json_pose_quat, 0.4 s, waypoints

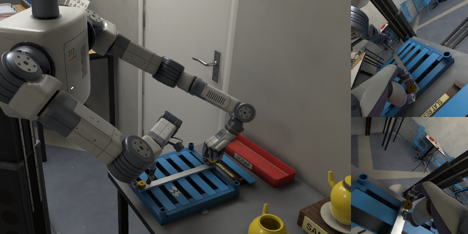R 310 54 822, 1 1 -100, -77 -64 -1, 31, tips 15 24 124, 24 70 125, 5 70 125, -10 42 57, -22 41 52. L 533 245 821, 0 -1 -100, 86 51 0, 20, tips 14 -28 124, 24 -65 125, 6 -63 125, -10 -40 63, -21 -39 57. Base. Camera 569 -1024 1663, -13 88 -47, 98 17 5
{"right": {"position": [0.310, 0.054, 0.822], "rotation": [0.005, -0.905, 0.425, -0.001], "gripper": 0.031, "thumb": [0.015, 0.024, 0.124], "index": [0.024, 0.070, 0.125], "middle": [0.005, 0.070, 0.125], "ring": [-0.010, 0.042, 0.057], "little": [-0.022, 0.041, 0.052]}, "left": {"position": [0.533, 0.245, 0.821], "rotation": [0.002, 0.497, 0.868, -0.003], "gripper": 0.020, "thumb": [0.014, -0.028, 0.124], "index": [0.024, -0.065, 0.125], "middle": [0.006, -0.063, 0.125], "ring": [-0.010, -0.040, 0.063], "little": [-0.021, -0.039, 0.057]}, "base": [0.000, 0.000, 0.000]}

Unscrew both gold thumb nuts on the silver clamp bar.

{"right": {"position": [0.309, 0.054, 0.822], "rotation": [0.002, -0.588, 0.809, 0.000], "gripper": 0.034, "thumb": [0.016, 0.022, 0.124], "index": [0.024, 0.071, 0.125], "middle": [0.006, 0.071, 0.125], "ring": [-0.010, 0.041, 0.063], "little": [-0.022, 0.040, 0.057]}, "left": {"position": [0.532, 0.245, 0.821], "rotation": [0.000, 0.012, 1.000, -0.004], "gripper": 0.005, "thumb": [0.018, -0.052, 0.116], "index": [0.022, -0.054, 0.122], "middle": [0.005, -0.053, 0.120], "ring": [-0.010, -0.040, 0.059], "little": [-0.020, -0.040, 0.054]}}
